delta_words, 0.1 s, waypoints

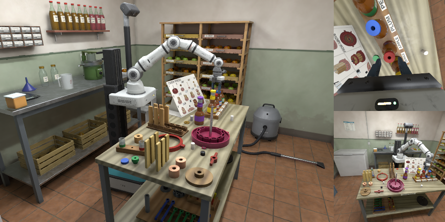R 393 460 1671, 0 100 0, 67 0 -74, 48. Base. Camera 647, 0 35 93, 100 0 0

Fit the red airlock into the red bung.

R left 20 up 60 near 30 cw 1 B500500501
